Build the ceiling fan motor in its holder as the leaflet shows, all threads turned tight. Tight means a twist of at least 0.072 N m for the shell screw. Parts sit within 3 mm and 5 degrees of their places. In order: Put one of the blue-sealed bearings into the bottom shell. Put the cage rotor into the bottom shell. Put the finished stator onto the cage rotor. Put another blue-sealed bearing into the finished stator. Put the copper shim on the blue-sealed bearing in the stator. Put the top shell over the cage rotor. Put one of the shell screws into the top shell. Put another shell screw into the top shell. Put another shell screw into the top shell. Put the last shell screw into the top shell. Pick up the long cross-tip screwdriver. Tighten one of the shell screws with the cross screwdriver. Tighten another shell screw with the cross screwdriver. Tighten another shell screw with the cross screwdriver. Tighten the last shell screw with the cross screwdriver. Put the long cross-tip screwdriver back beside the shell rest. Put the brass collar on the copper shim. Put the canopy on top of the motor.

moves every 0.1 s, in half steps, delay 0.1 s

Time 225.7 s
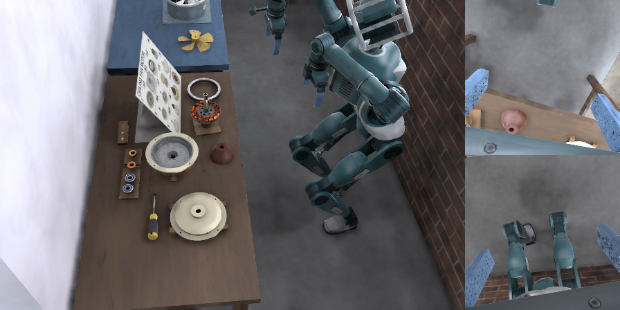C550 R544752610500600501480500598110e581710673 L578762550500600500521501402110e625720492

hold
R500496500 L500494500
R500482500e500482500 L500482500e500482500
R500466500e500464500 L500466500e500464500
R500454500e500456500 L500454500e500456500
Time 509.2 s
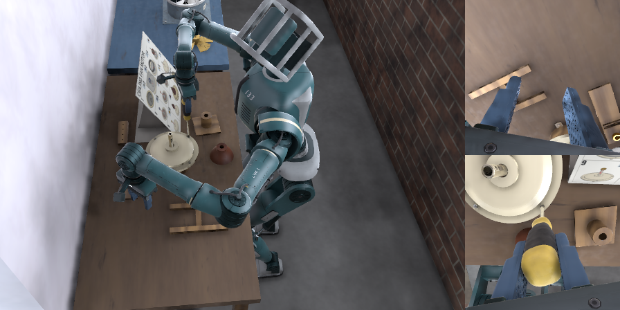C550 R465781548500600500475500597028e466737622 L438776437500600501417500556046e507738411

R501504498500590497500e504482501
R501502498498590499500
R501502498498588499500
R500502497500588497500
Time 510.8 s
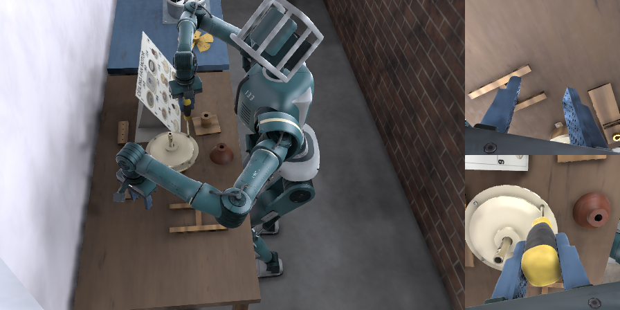C550 R465781547500600501595500531028e467729622 L438775437500600501417500556046e507738411

hold
R500504500500504500500
hold
hold
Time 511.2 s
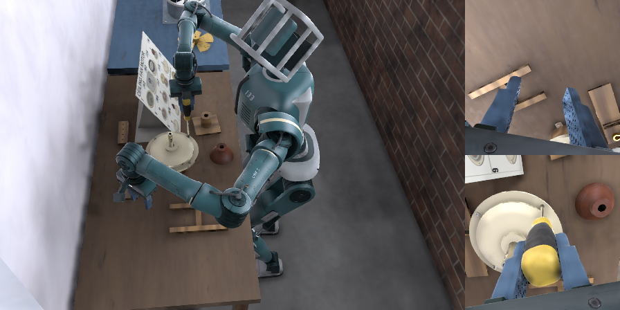C550 R465781547500600501598500520028e468729622 L438776437500600501417500556046e507738411

R499492502500494500500 L498498516501500498500
R497480500500488500500 L497494535505500496500
R493466503499486504500 L495488563510500493500
R488464504497486510500 L492484587515500489500
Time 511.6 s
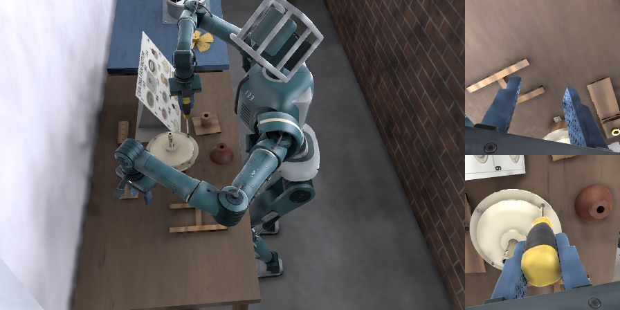C550 R464779547499600501597500526028e468728622 L438775443502600503417500556046e505738412

R481468506496488512500 L488482602518500488500
R478476507495486514500 L488482610519500487500
R473480507492482519500 L490482611519500487500e446482545
R467482508491478523500 L490480611519500487500
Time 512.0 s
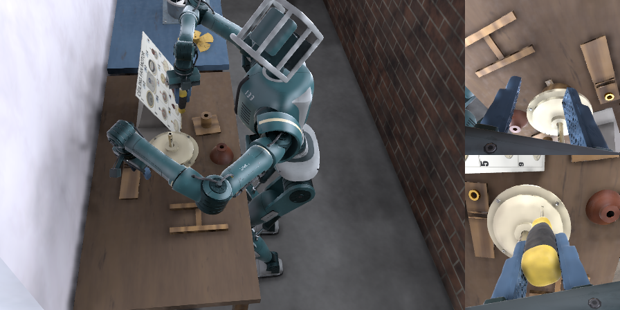C550 R460772548489599496593511536028e470726624 L435771466511598517417500556046e494736419

R461482509487474525500 L488480610519500487500
R457480509485472528500 L488480610519500487500
R463482508485476524500 L488480610519500487500
R471486506487480518500 L488478610519500487500
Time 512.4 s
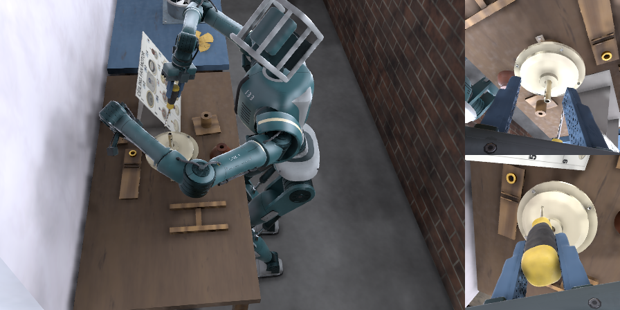C550 R451768550472594482580533551028e473728632 L432766490521593531417500556046e483733430

R468484507486478520500 L488480610519500487500
R461482509481474523500 L488480610519500487500
R464480509481476523500 L488478610521500488500
R471484506484478518500 L488478610520500490500
